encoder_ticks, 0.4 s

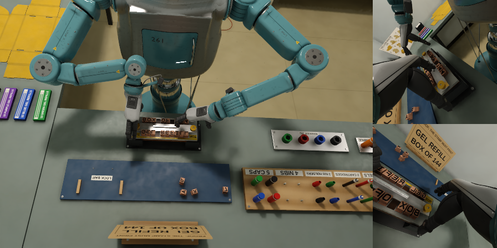R joints 66 34 -84 135 26 -108 98, 392 -112 101, 0 -1 -100, 99 -17 0, 96, tips 15 -12 123, 23 104 125, 6 104 126. L joints 90 48 -102 115 100 -45 -37, 390 105 101, 1 0 -100, 7 100 0, 96, tips 15 12 123, 23 -104 125, 6 -106 125. Torso joints 308. Base. Camera 860 -15 1017, -46 9 -89, 0 100 10
2804,2436,1092,3582,2347,822,3161,96,15,-12,123,23,104,125,6,104,126,3076,2600,892,3354,3187,1539,1628,96,15,12,123,23,-104,125,6,-106,125,308,0,0,2048

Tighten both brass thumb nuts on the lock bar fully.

2816,2493,1072,3610,2329,937,3062,75,15,4,124,24,91,125,6,93,125,3075,2623,884,3382,3126,1583,1728,74,15,-4,124,24,-92,125,6,-92,125,308,0,0,2048
